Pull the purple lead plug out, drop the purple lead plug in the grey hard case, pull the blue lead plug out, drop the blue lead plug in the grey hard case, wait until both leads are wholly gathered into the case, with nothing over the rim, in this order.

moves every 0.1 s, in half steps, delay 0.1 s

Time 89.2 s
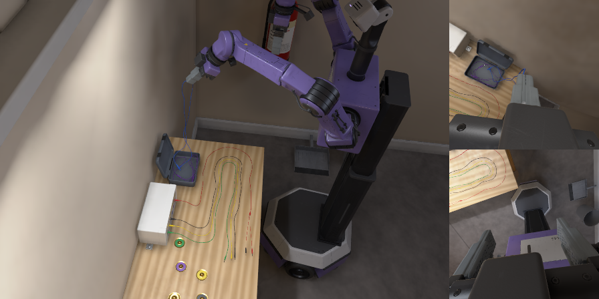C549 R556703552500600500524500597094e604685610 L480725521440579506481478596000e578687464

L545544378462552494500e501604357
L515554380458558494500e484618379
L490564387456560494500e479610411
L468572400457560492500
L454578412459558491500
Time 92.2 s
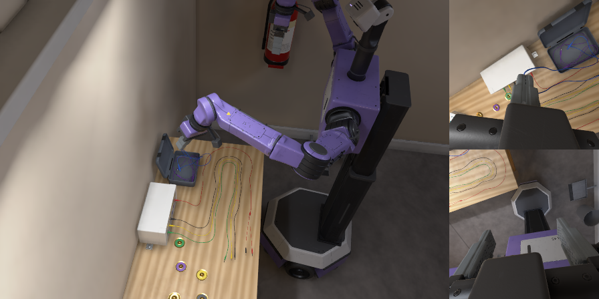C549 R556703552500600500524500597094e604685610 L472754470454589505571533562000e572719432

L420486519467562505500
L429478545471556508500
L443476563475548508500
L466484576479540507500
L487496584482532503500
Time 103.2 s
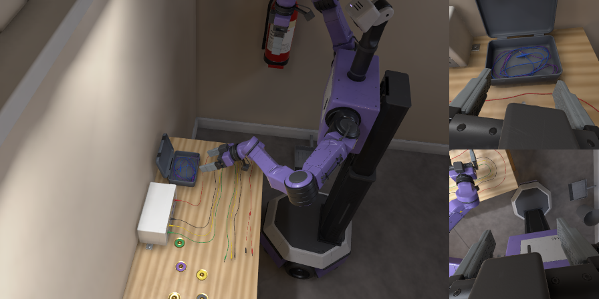C549 R556703552500600500524500597094e604685610 L495812503417554512525518595094e571746427

L513506497513490506500
L511504497513490506500
L513504497513490506500
L513504497513490506500
L516506509515492506500e485496510
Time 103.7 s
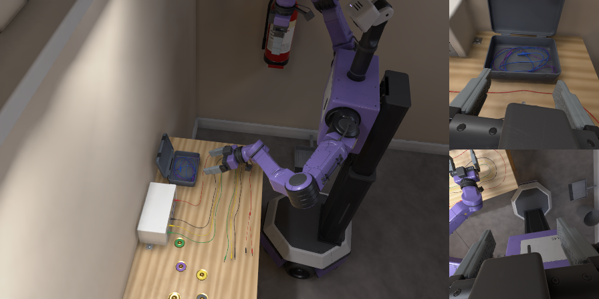C549 R556703552500600500524500597094e604685610 L497813502413549511518509598094e572748426

L518510516515492504500e460454532
L510502501513492506500e448416546
L504498487507492506500e457420542
Le482452520
hold
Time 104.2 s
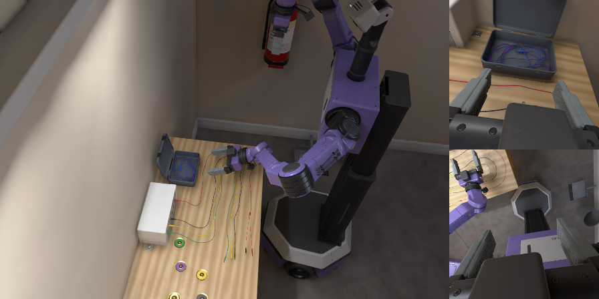C549 R556703552500600500524500597094e605685610 L500814503411544511512500599094e565739432

hold
hold
hold
hold
hold
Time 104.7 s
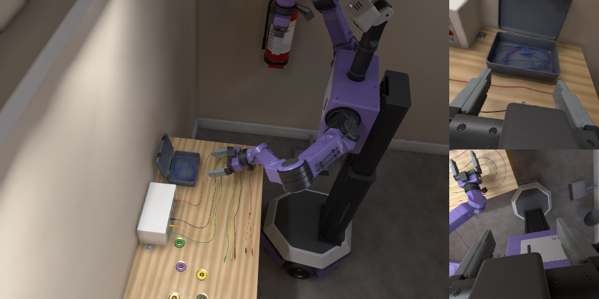C549 R556703552500600500524500597094e604685610 L500814502410544509510500599094e565737433

hold
hold
hold
hold
hold
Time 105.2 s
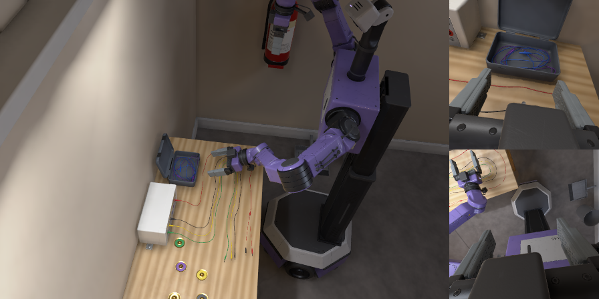C549 R556703552500600500524500597094e604685610 L500814502411544509510500599094e565737433

hold
hold
hold
hold
hold
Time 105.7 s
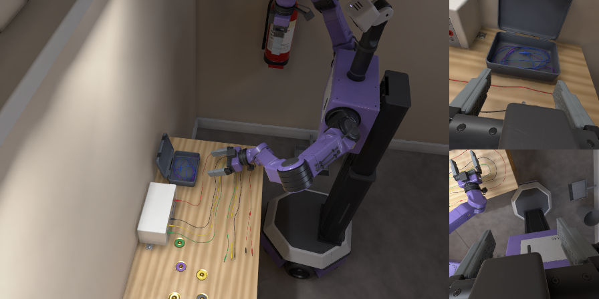C549 R556703552500600500524500597094e604685610 L500814502411544509510500599094e564737433

done
